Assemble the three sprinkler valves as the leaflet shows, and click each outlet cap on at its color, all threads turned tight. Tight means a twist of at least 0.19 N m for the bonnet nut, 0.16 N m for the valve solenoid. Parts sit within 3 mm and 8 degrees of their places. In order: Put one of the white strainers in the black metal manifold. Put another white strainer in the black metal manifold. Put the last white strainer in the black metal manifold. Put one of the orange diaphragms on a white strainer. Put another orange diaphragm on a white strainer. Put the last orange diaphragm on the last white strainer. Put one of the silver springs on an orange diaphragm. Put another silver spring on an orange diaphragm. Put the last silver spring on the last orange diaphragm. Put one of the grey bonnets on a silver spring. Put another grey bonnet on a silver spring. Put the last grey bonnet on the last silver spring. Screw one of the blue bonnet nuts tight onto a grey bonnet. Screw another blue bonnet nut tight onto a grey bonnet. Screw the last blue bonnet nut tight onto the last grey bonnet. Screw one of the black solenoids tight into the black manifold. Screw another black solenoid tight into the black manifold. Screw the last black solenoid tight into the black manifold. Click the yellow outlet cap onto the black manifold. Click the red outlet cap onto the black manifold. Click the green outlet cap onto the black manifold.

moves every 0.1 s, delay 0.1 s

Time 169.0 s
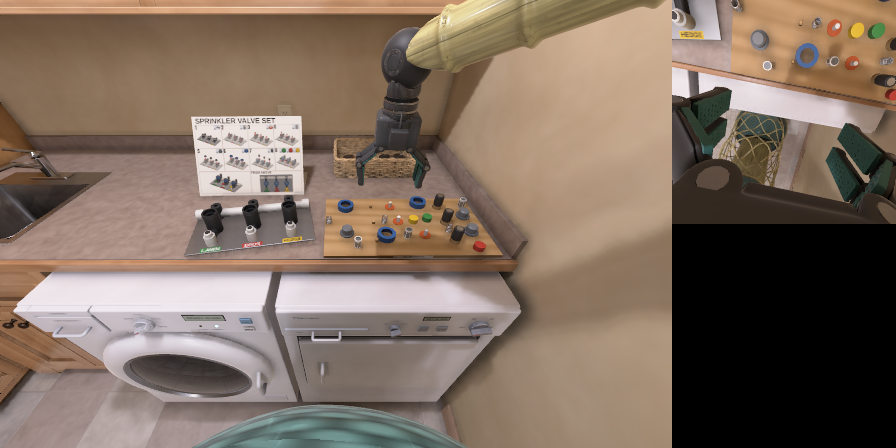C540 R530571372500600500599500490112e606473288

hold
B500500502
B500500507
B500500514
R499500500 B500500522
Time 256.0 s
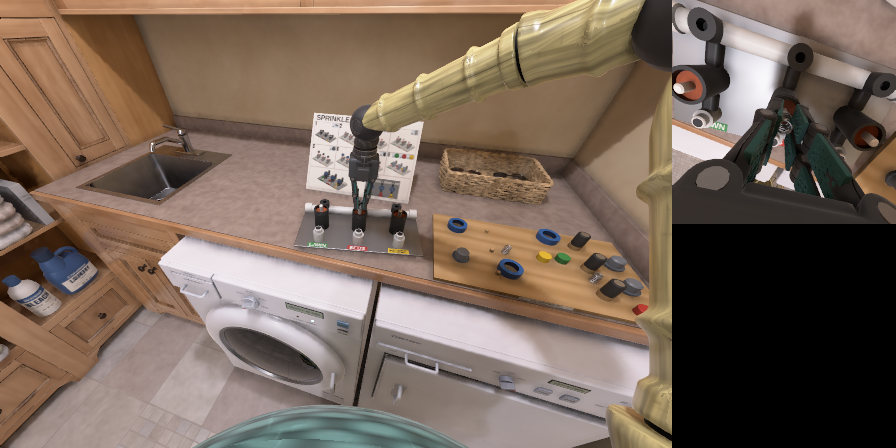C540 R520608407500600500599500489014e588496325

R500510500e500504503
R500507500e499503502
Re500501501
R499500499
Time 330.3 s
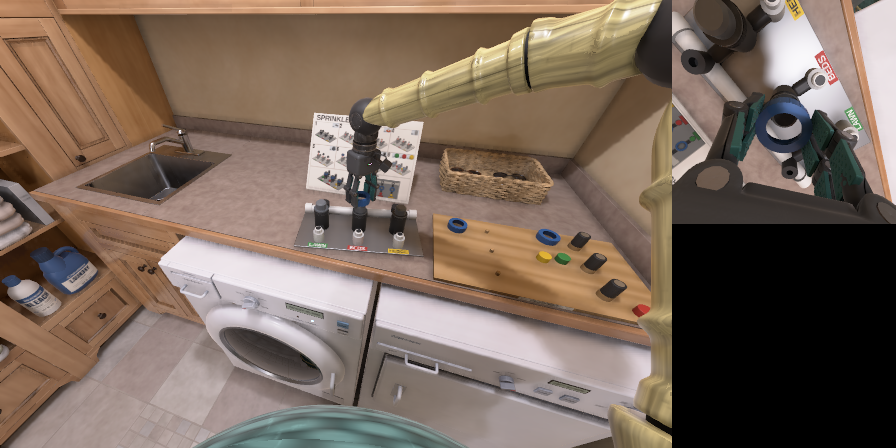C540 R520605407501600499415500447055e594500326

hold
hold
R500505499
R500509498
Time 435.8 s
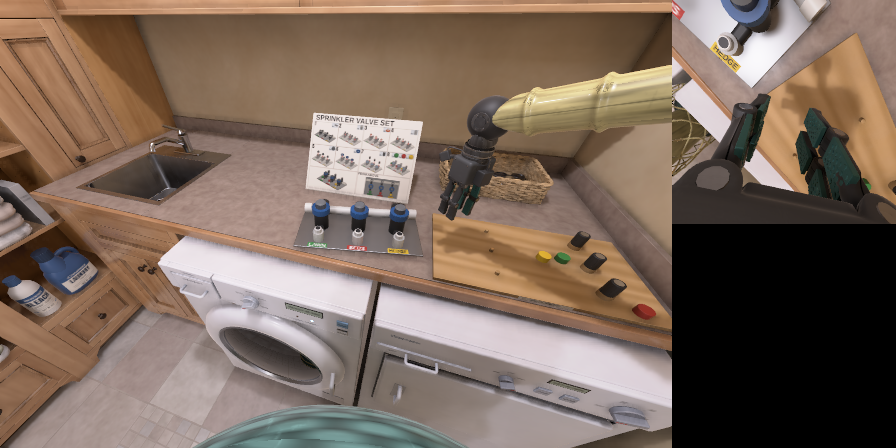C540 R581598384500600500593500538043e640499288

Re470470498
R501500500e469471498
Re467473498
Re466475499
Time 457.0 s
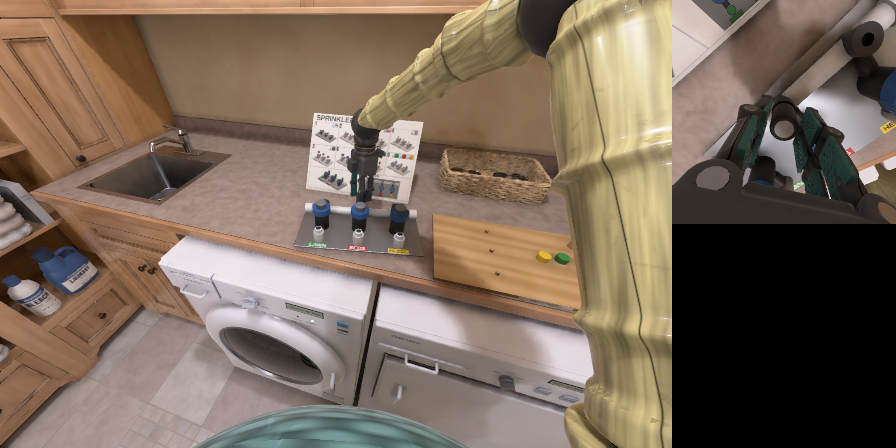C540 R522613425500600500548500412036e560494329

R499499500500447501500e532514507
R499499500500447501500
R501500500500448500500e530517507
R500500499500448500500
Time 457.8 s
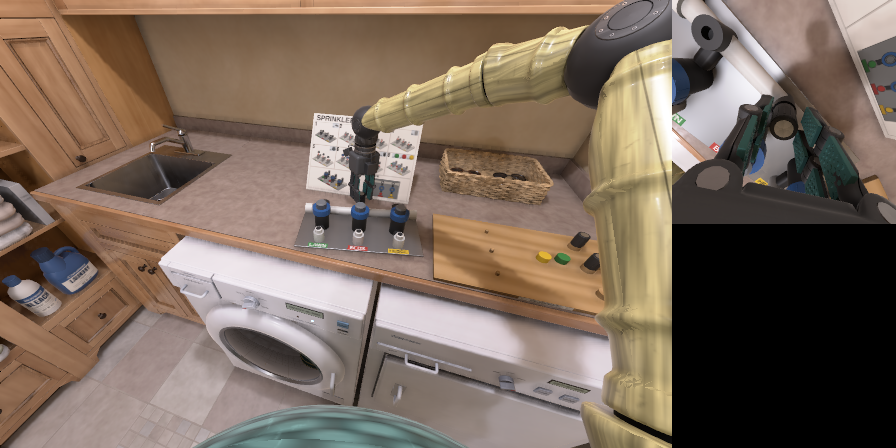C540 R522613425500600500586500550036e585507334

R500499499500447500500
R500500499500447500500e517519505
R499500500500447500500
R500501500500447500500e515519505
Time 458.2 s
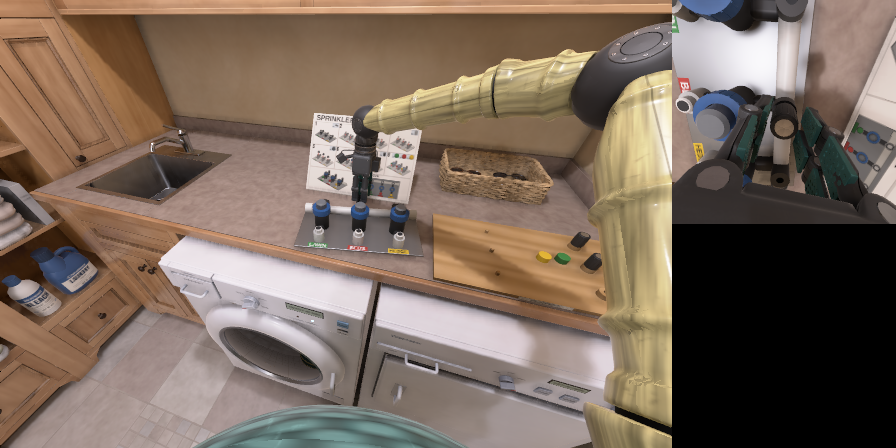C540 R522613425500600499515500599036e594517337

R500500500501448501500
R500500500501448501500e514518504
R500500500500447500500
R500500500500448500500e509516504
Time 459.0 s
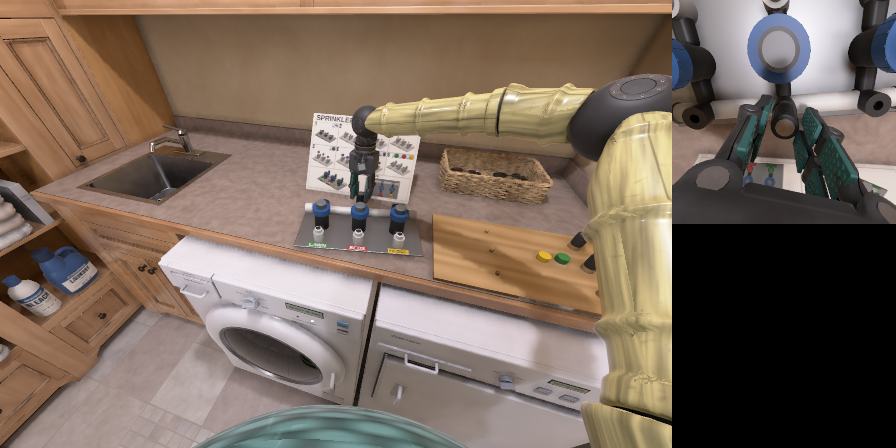C540 R522613425500600500410500544036e601528339

hold
R500500500500500500464
R500500500
hold
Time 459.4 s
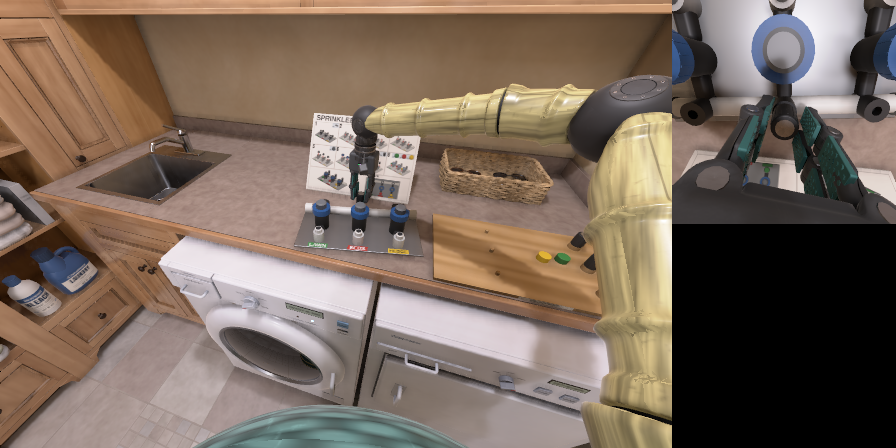C540 R522613425500600500409500542028e602528339

hold
R501500500500501500500
R501500499500509500500e502501500
R501500499500521500500
R501500499500535500500
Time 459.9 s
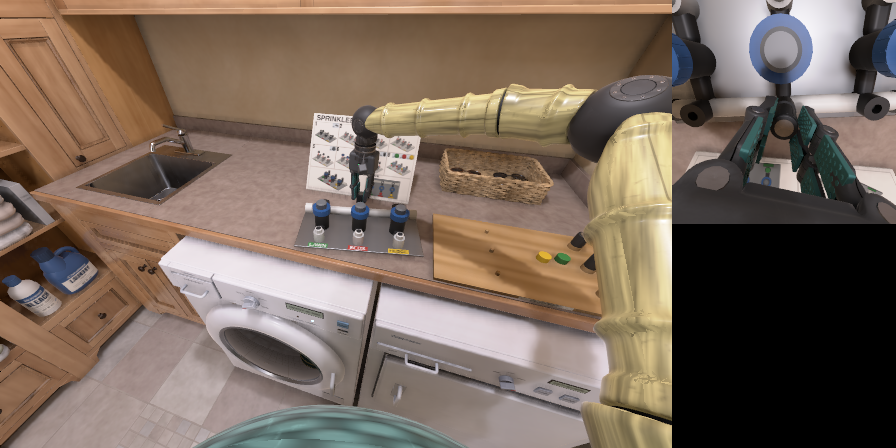C540 R522613425500600500411500546027e602528339

R501500499500546500500e493487497
R501500500500552500500
R501500500499553499500e489485496
R500500500499554499500
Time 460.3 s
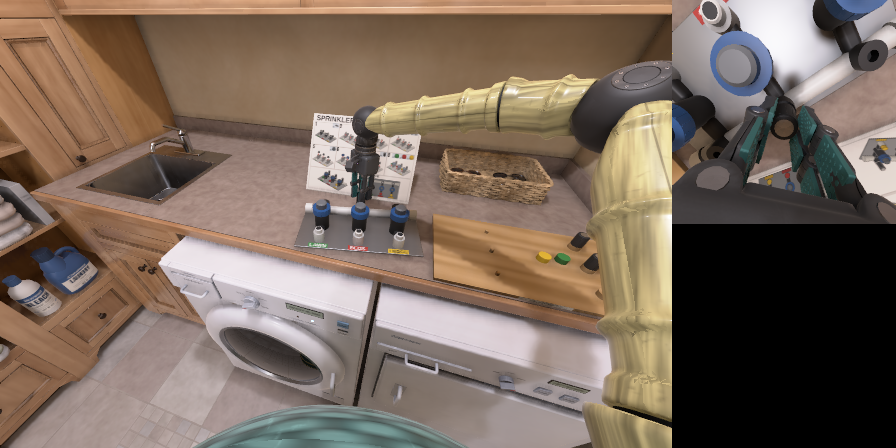C540 R522613425499600500455500589027e599523338

R500500500499554499500e486483496
R500500500499553499500
R500500500499553499500e483482496
R500500500499554499500
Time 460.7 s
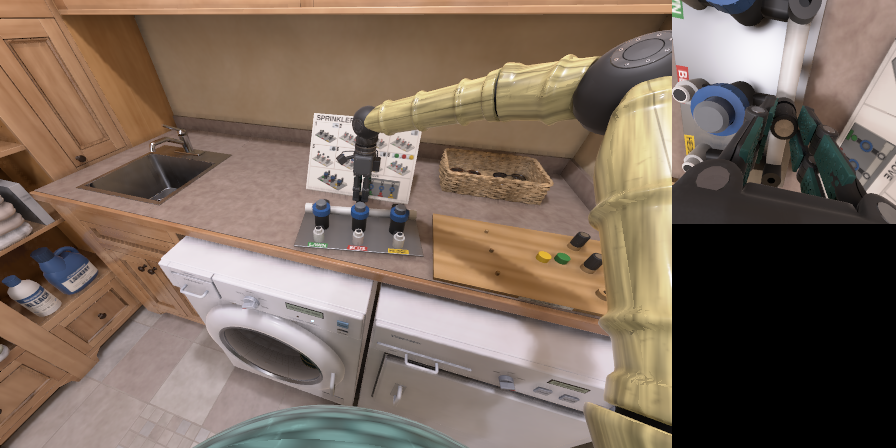C540 R522613425499600501533500595027e594515336

R500500500499553499500e480483496
R500500500499553500500
R500501500499553500500
R500501500499553500500e476484495
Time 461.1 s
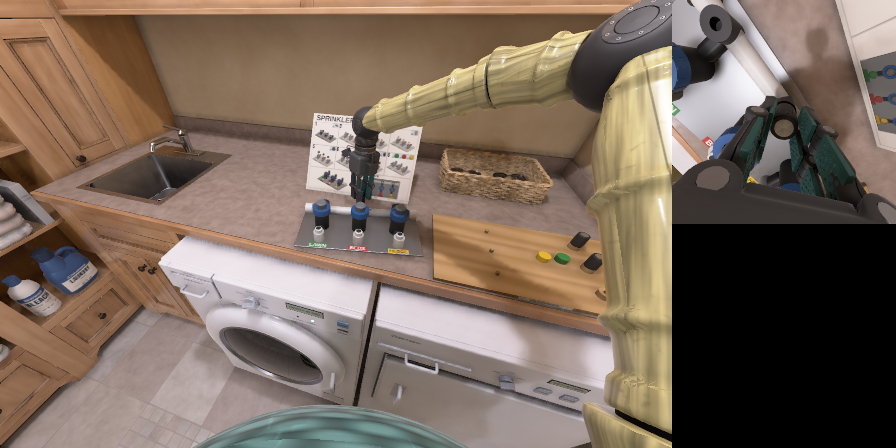C540 R522613425500600501591500542027e586508334

R500501500499553500500
R500501500499553500500e474485495
R500501500499553499500
R500501500499553499500e471487495
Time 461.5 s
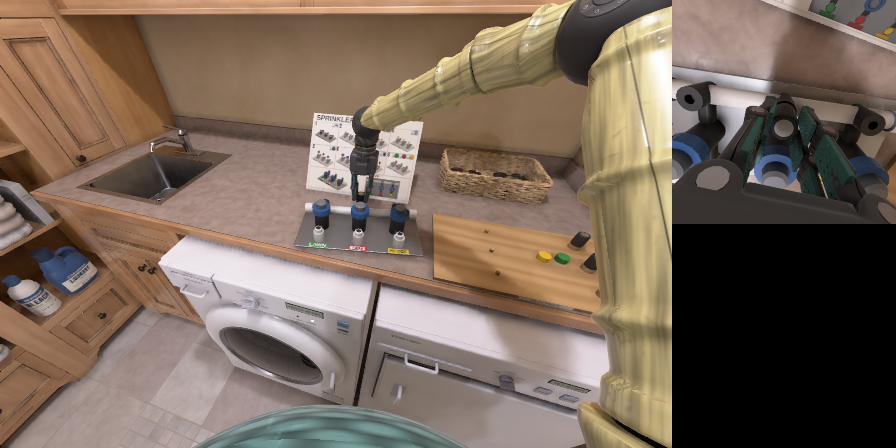C540 R522613425499600501594501465027e575500332

R499501500499553499500
R500501500499553499500
R500501500499552499500e466491494
R500501500499552499500
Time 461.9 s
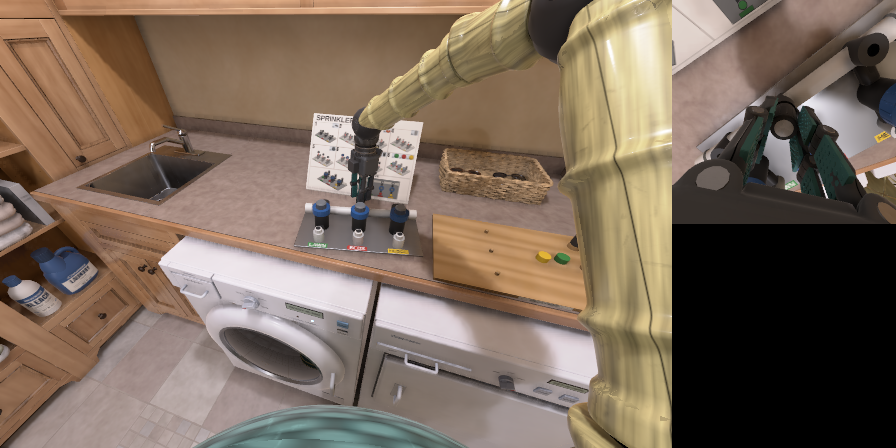C540 R522613425499600501540501408027e561494329

R500501500498553499500
R500501500498553499500e463496495
R499502500498553499500
R499502500498552499500e464500496
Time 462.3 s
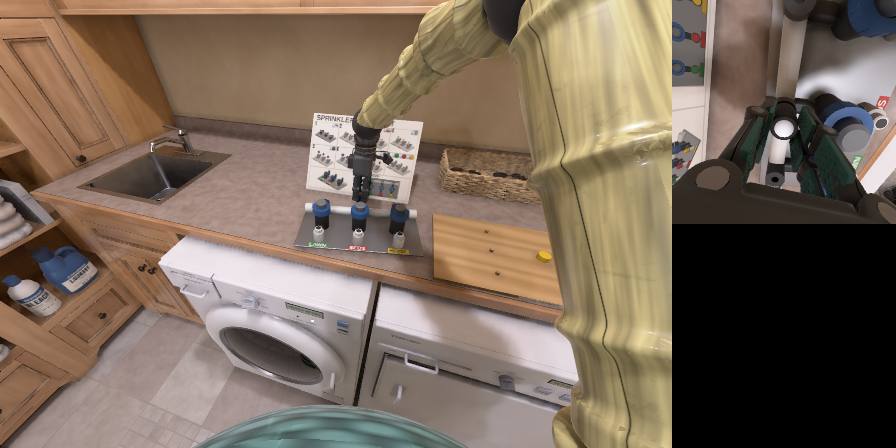C540 R522613425499600501454500411027e543491325

R499502500499552499500
R500502500499543499500
R500502500499531499500
R500502500499517500500
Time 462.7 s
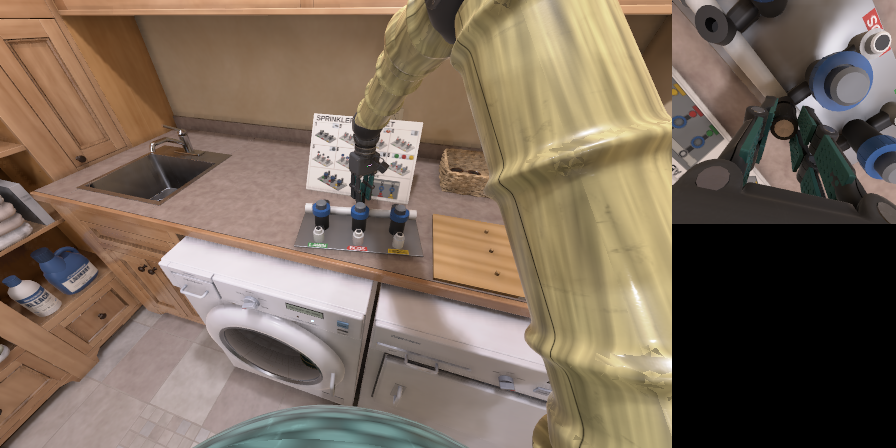C540 R522613425500600501410500457027e532491324

hold
hold
R499501500499499500510
R499501500499499500509
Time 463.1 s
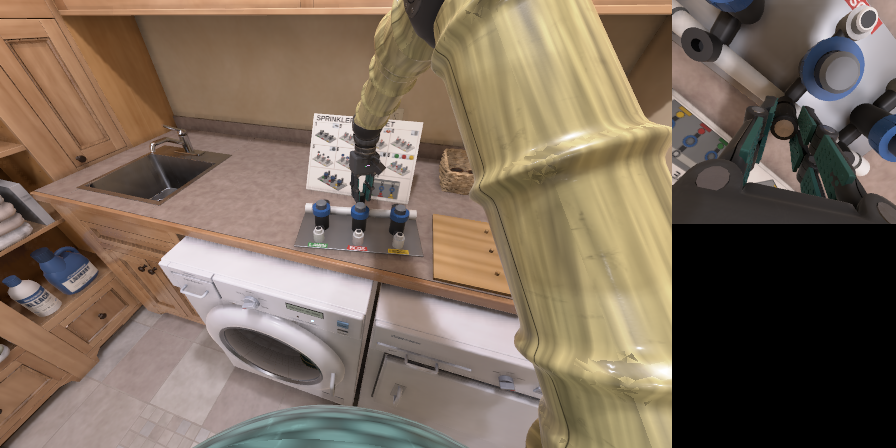C540 R522613425500600501404500471027e528492323

hold
hold
R500500499
R500500499500491500500e509499501
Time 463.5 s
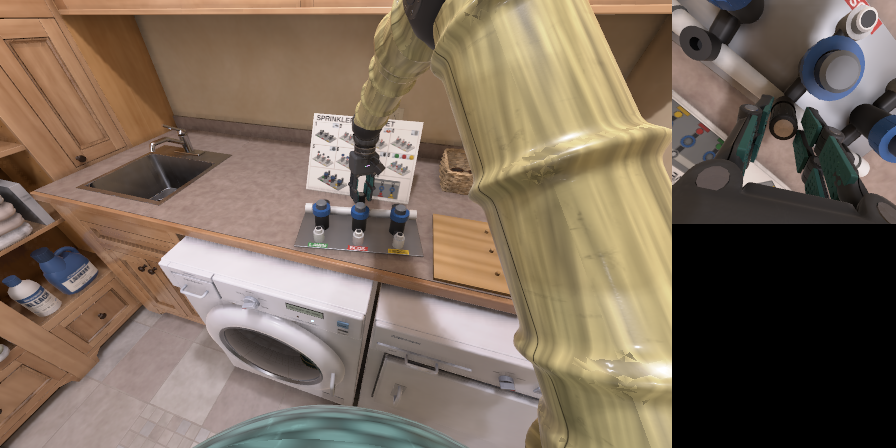C540 R522613425500600500404500471036e529492323

R500500500500480500500
R500500500500466500500
R500500500500455500500e532499505
R500499500501449501500
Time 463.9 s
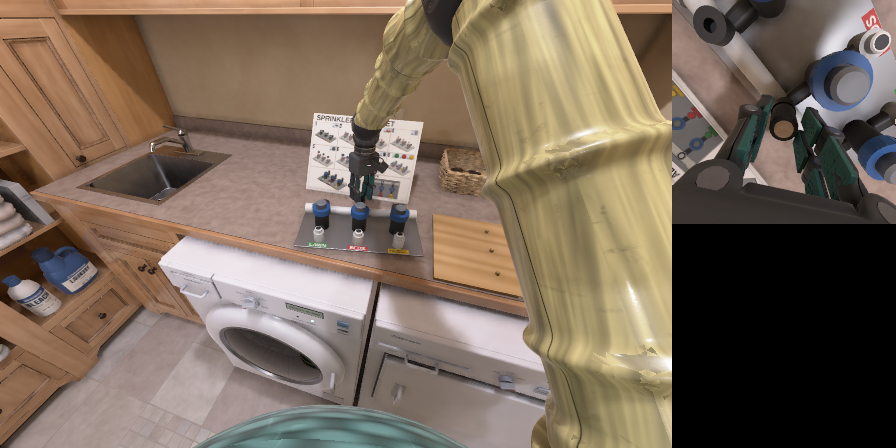C540 R522613425500600500417500444036e534491324

R501499500501448501500
R500499499500448500500
R499500500500448500500e536507507
R499500500500447501500
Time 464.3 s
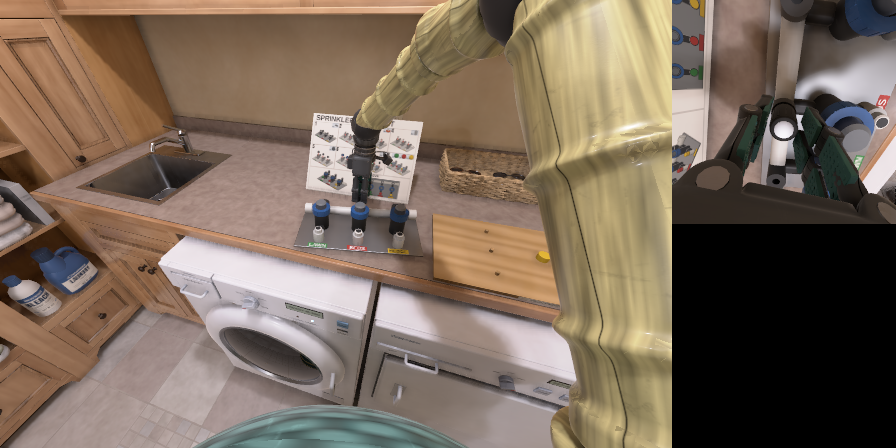C540 R522613425500600500480500402036e549492327

R501500500500448501500
R501499500500448500500e533511507
R499499500500448500500
R499500500500448501500
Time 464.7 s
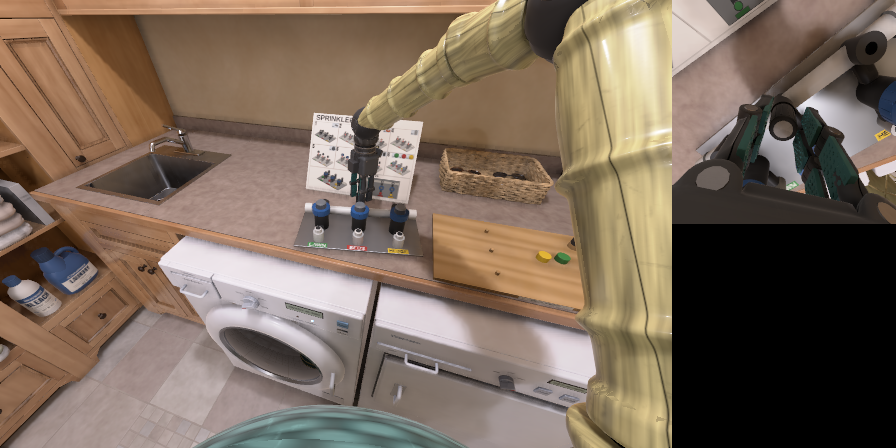C540 R522613425500600500555500417036e564496330

R500501500500448501500e530515507
R500500500500448501500
R500500499500448500500e527517506
R500500500501448500500
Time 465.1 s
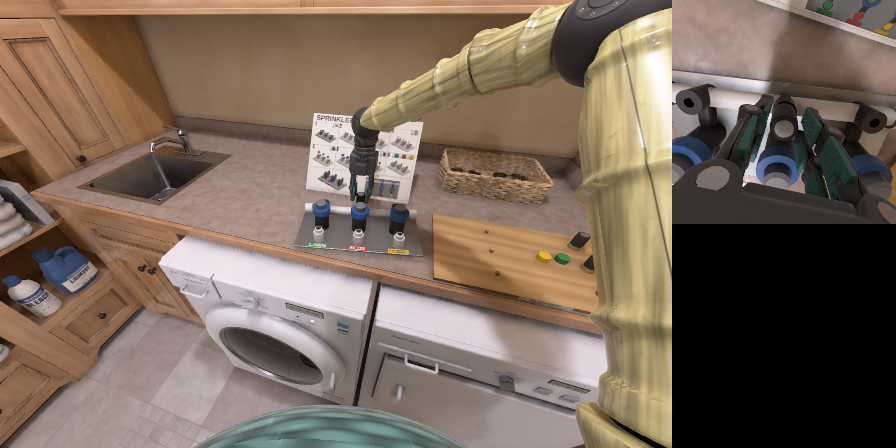C540 R522613425500600500598500480036e577502333

R500500500500448501500
R500499500500448501500e523519506
R499500500500448500500
R500500500501448500500e519518505
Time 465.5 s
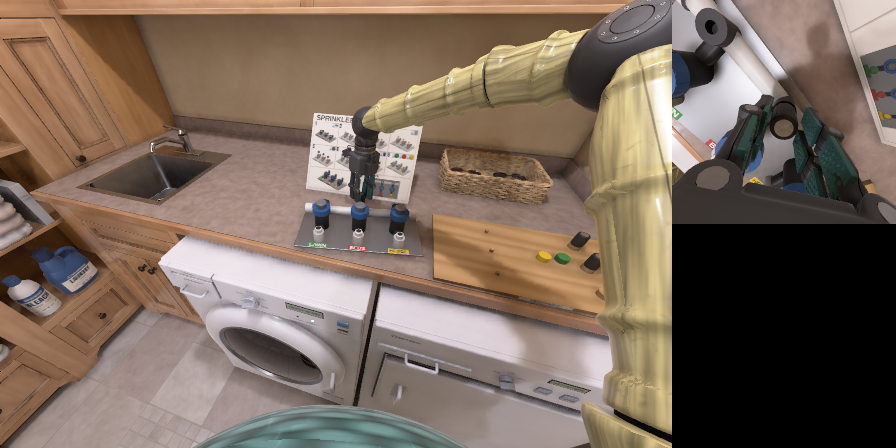C540 R522613425500600500577500563036e589511336

R499500499500447501500
R500500499500447501500
R500500500500448500500e515518504
R500500500501448500500
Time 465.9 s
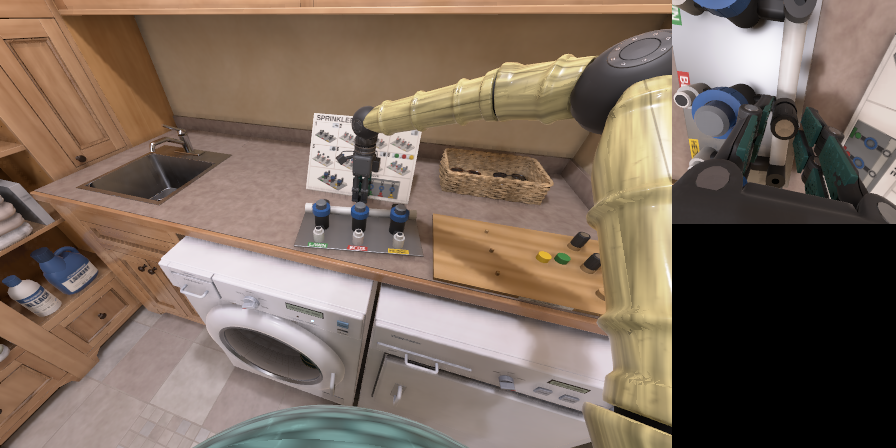C540 R522613425500600500519500598036e594517337

R500500500500448500500
R500500500500448500500e512518504
R499500500500448501500
R500501500500457501500
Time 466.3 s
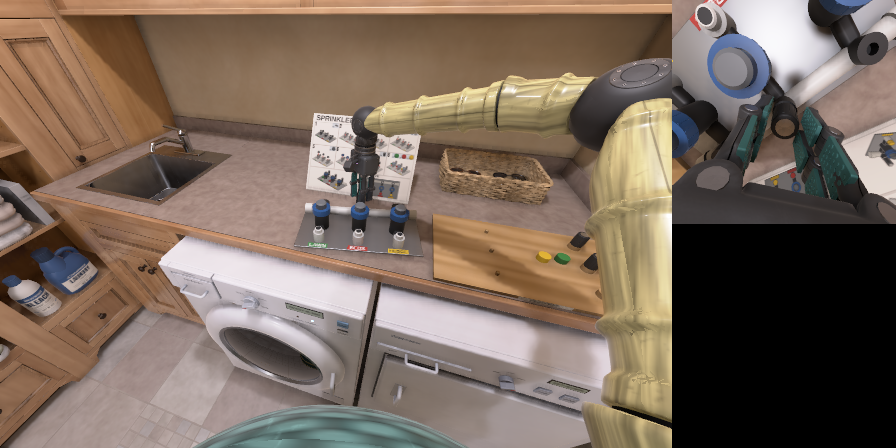C540 R522613425500600500444500583036e600525339

R500500500500470500500
R499499499500483500500
Re503504500
hold
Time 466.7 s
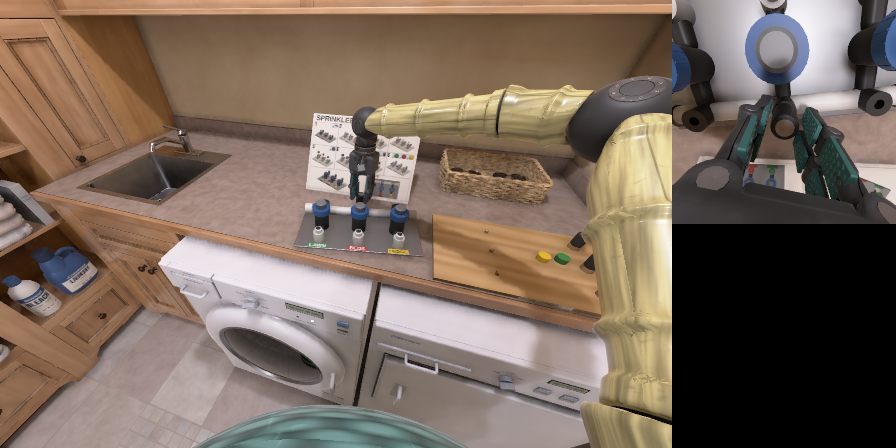C540 R522613425500600500411500546036e602529340

R500501500500500500464
hold
hold
hold
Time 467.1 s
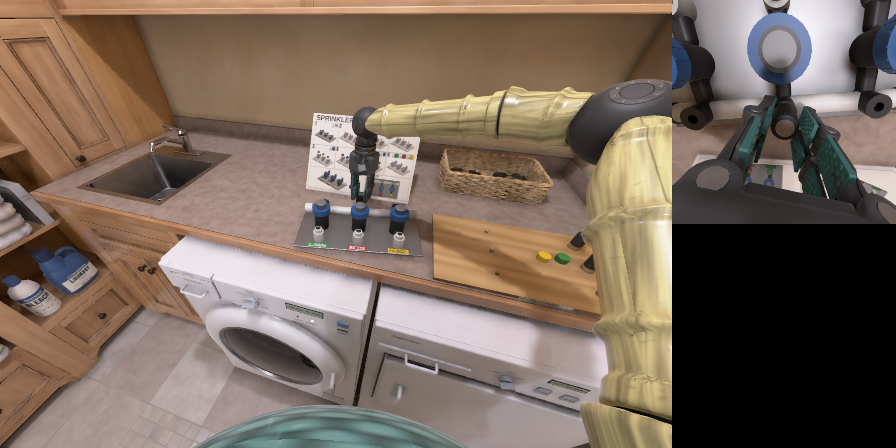C540 R522613425500600500411500546027e603529340

R500499499500501500500
R500499499500509500500
R500499499500520500500
R500499499500534500500e495491498
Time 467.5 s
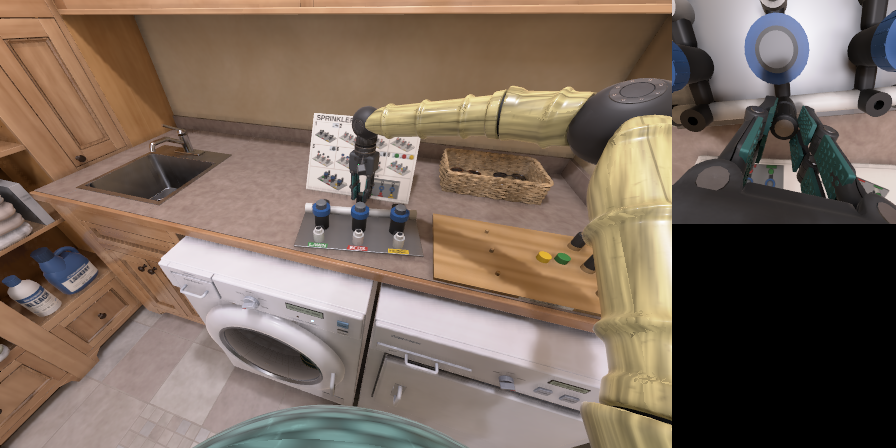C540 R522613425500600500414500551027e602528339

R500499499500546499500
R500499499500552499500e490485497
R500499500499553499500
R500499500499552499500
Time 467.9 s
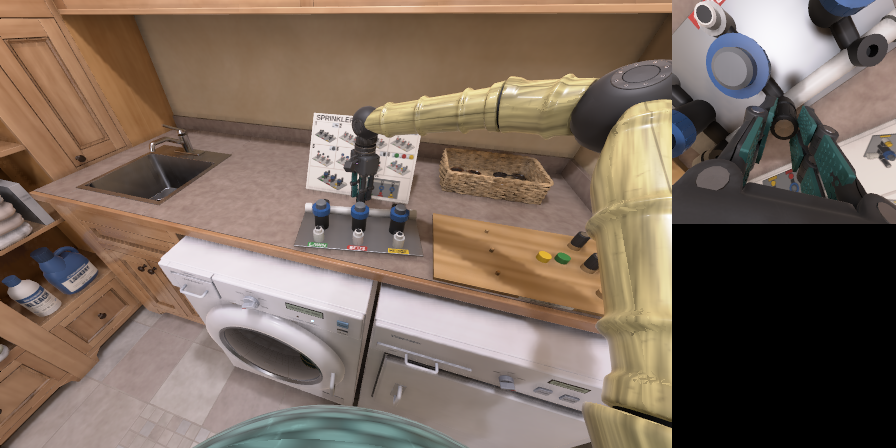C540 R522613425499600500469500595027e598521338

R500500500499552499500e486483496
R500500500499553499500
R500500500499552499500e484483496
R500500500499552499500
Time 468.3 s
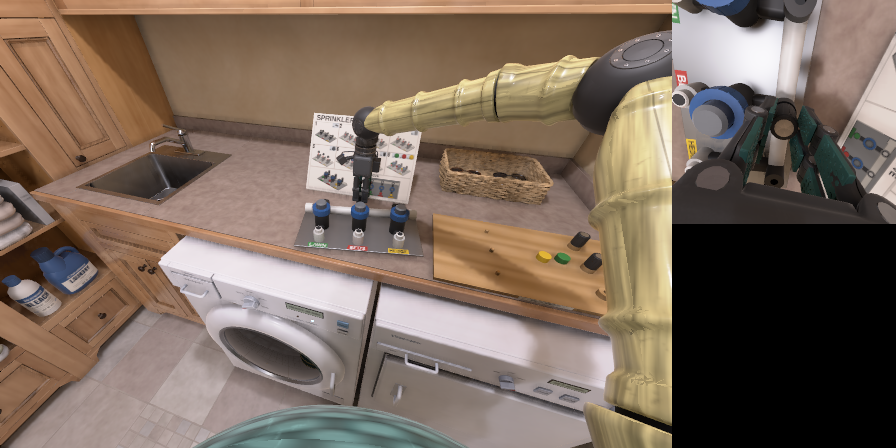C540 R522613425499600501537500593027e593515336

R500500500499553500500e481483496
R499500500499553500500
R500500500499552500500e479484496
R500500500499552500500
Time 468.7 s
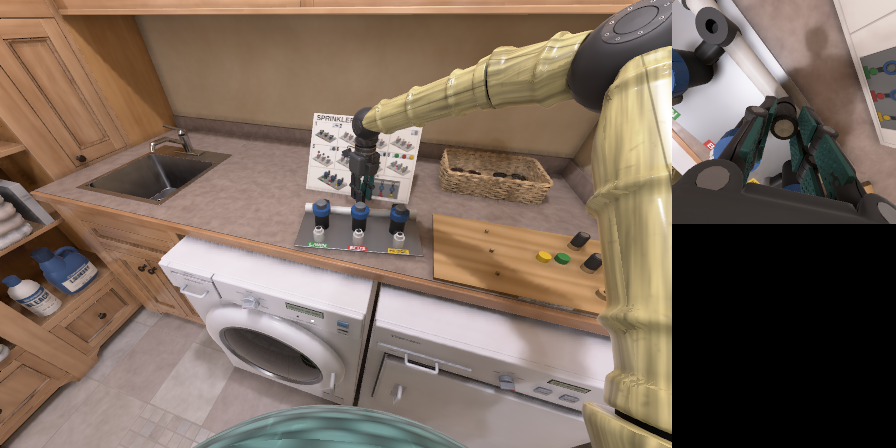C540 R522613425500600501592500539027e585508334

R500500500499552500500e476485495
R500500500499552500500
R500500500499553500500e473486495
R500500500499553499500
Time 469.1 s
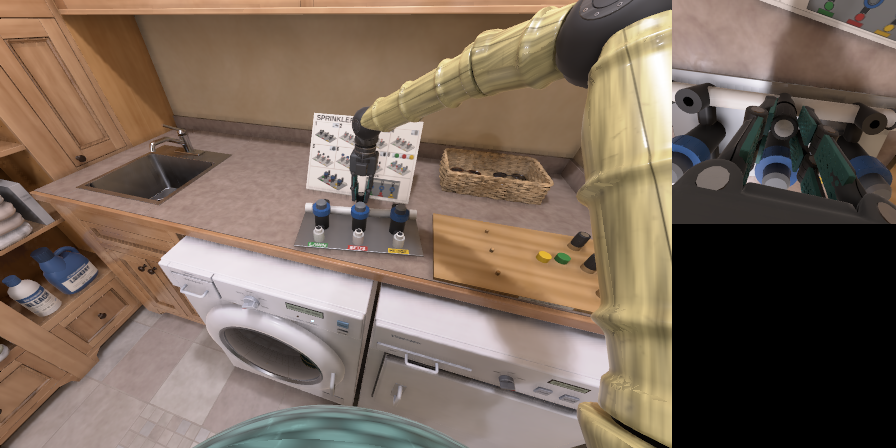C540 R522613425500600500593501463027e575500332

R500500500499552499500e470487495
R500500500499552499500
R500500500499552499500e467490494
R500501500499552499500
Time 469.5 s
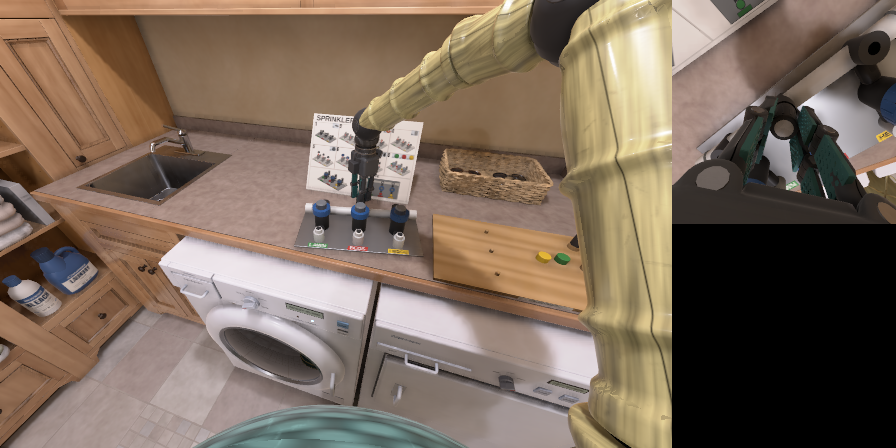C540 R522614425499600500539501408027e563495329

R500501500499552499500
R500501500498552498500e463496495
R500501500498552498500
R500501500498552499500
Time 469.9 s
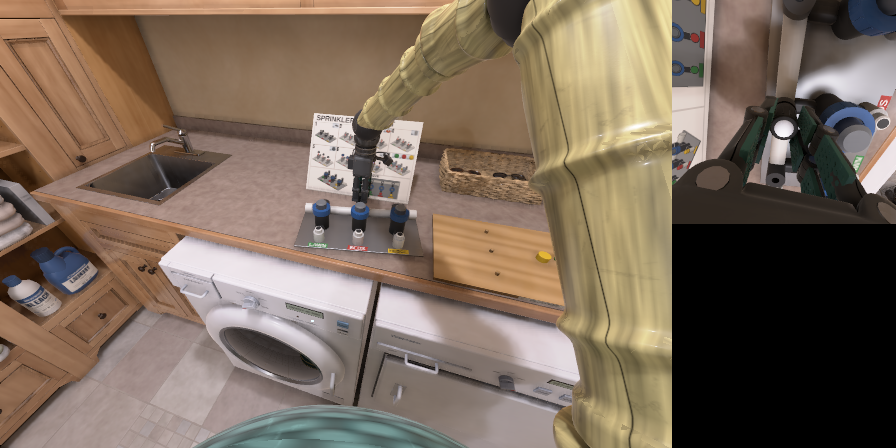C540 R522613425499600501462501407027e548491326

R500501500499552499500e465501495
R499501500499543499500
R500501500499530500500
R500501500499516500500
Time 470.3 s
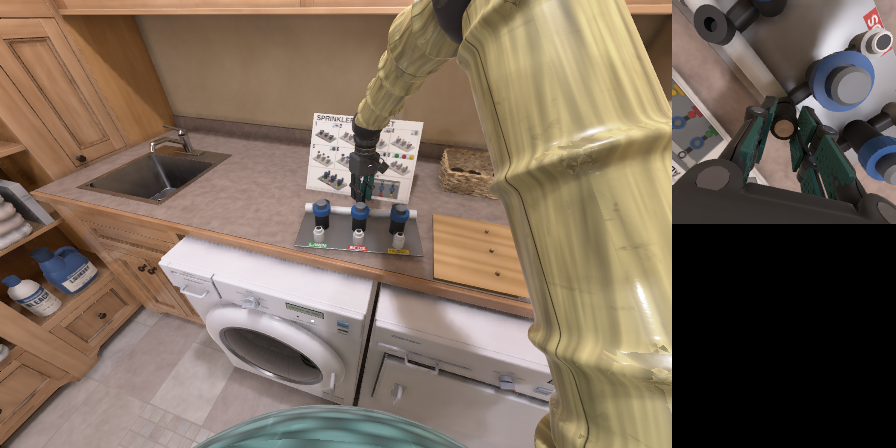C540 R522613425500600501410500457027e534491324

R500501500499506500500
hold
hold
R499501499499500500510
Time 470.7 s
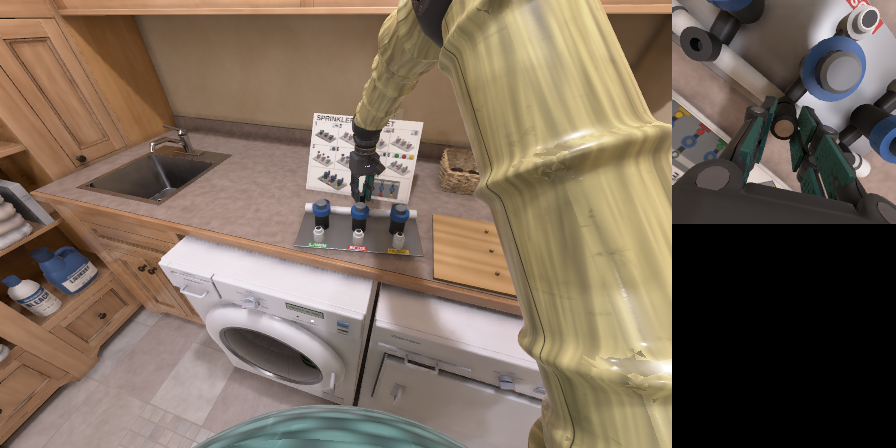C540 R522613425500600500404500471027e531491324

R499501499499500500509
hold
hold
R500499500500495500500
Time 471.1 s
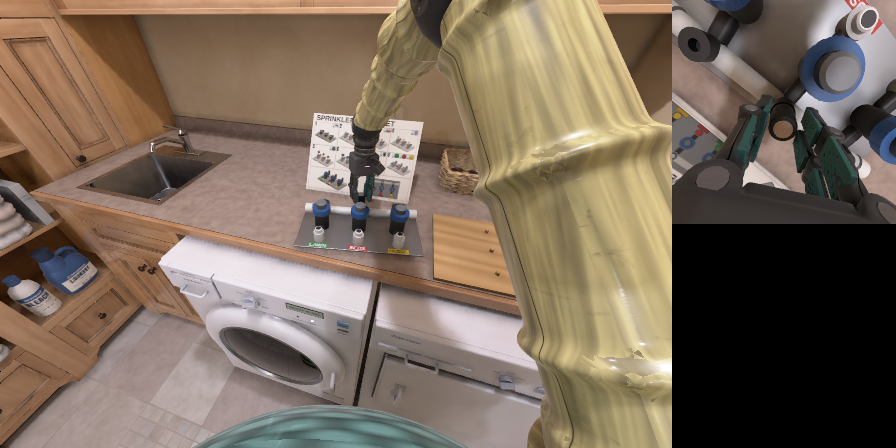C540 R522614425500600500404500471036e530492324

R500499500500485500500
R500500500500473500500
R501500500501461500500e528499505
R501499500501452501500
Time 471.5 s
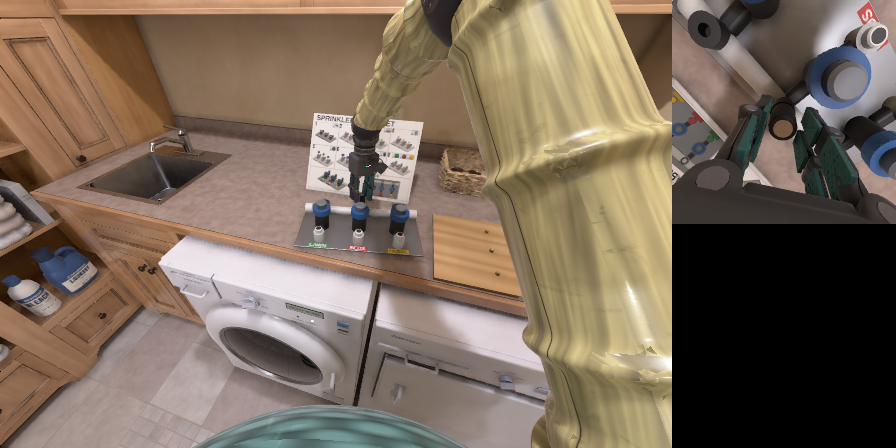C540 R522614425500600499413500451036e534491324

R500499500500448501500
R500499500500448500500e536504507
R499500500500448500500
R500500500500448501500
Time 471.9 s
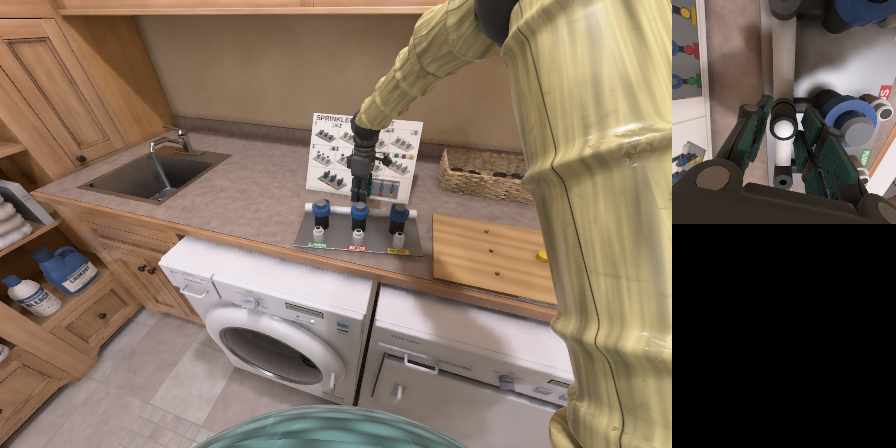C540 R522614425500600500470500405036e549492327

R500500500500448501500
R500499500500452501500e532510506
R500500500500463500500
R500500500500477500500
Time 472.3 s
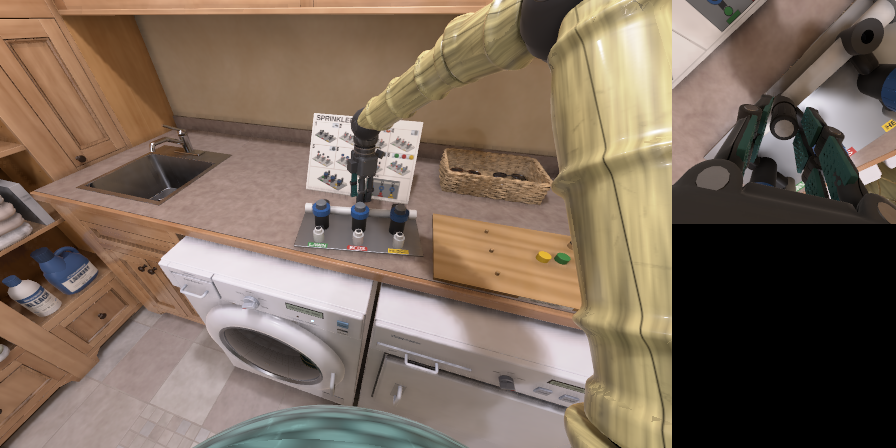C540 R522613425500600500551500414036e565496330

R499500499500490500500
hold
R500500500500500500500
R500500500500500500464
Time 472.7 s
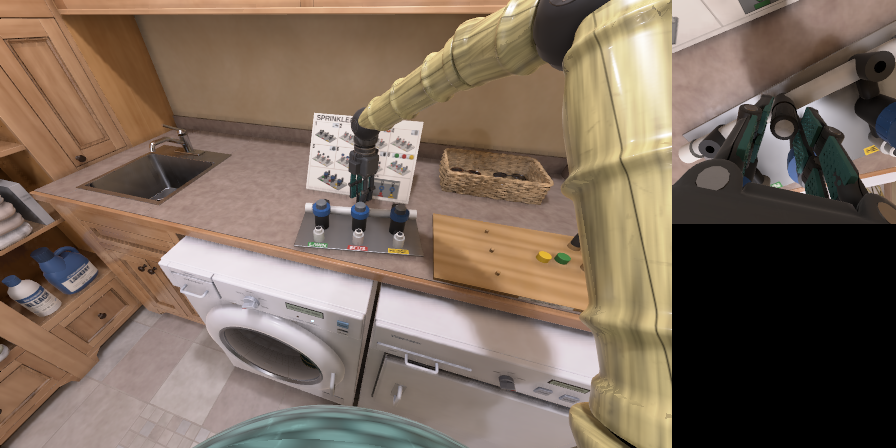C540 R522613425500600500563500422036e566497330

hold
hold
hold
R500499500500504500500
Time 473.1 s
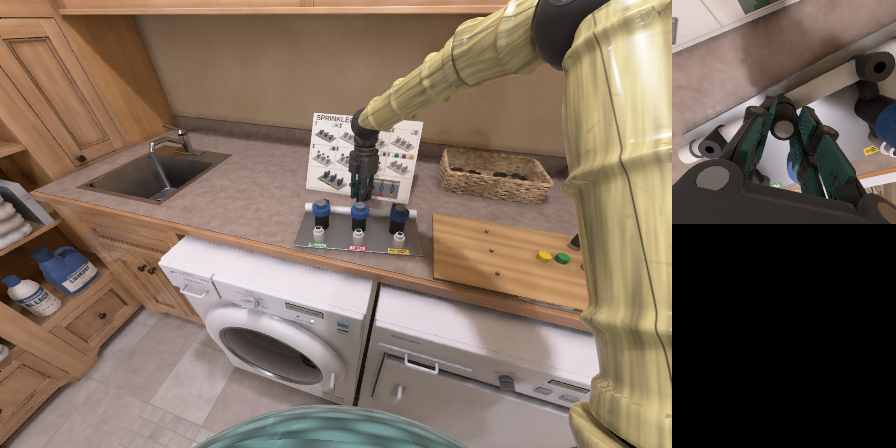C540 R522614425500600500563500422027e566497330

R500499500500514500500e496497499
R500500500500526500500
R500500500500539500500
R499500500500548500500
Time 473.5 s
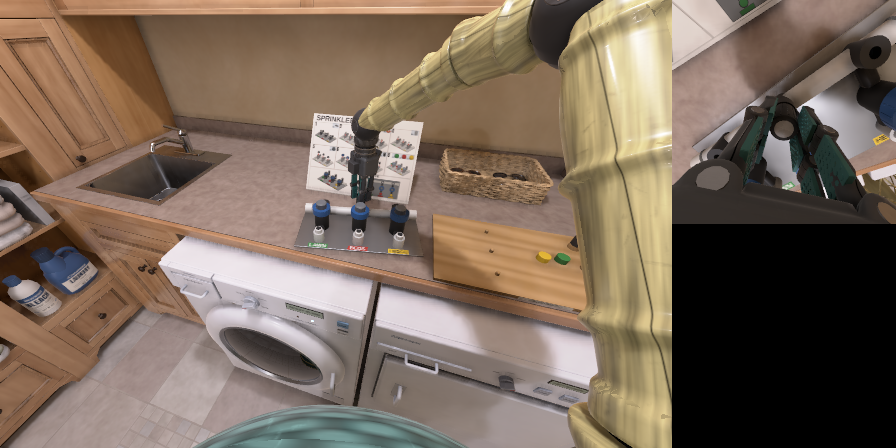C540 R522614425500600500545500411027e564496330

R499500500500551499500e468492493
R499500500499551499500
R500500500499550499500
R499500500499550499500
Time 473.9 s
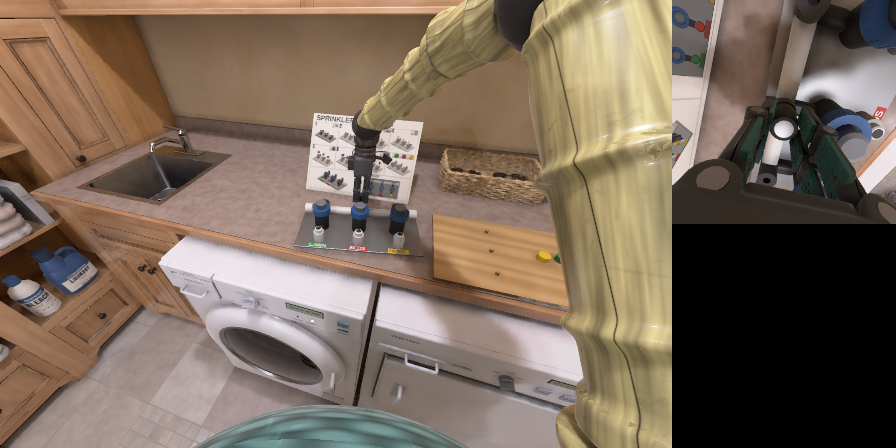C540 R522614425499600500473500404027e551492327

R499500500499551499500e465499495
R499500500499548499500
R500500500499537500500
R499500500500525500500
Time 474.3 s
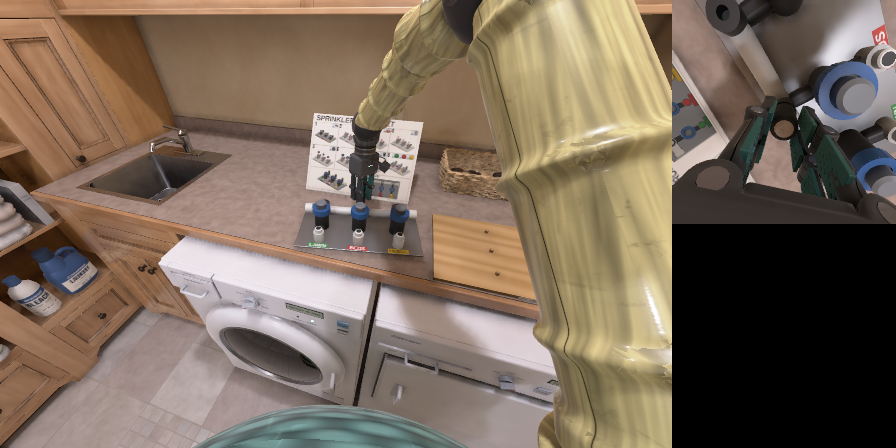C540 R522614425500600500413500451028e534491324

hold
R499500500500504499500
hold
R499500500500501500500
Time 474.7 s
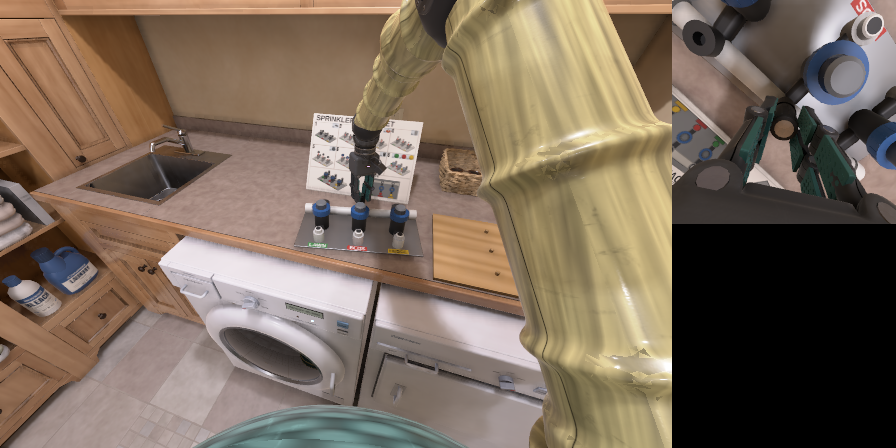C540 R522614425500600500406500465027e531492324

R500500500500501500510
R499500500500501500509
hold
R500500499
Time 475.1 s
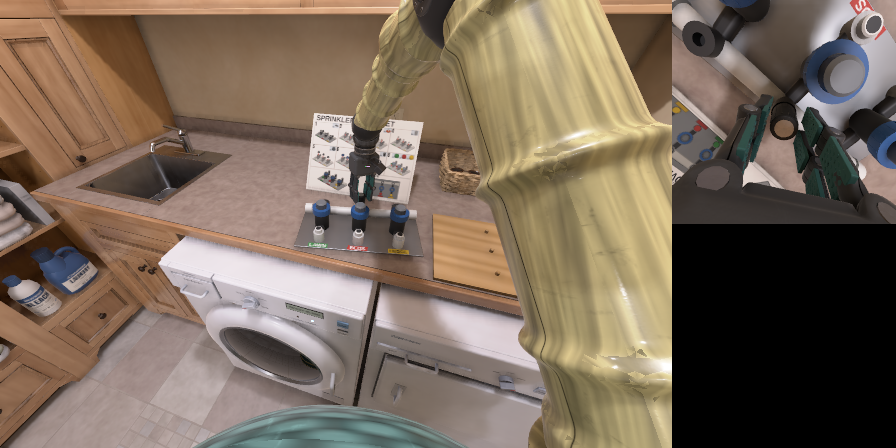C540 R522614425500600500406500466036e531492324

R501497499
R501491500
R501483500
R501477499500499500500
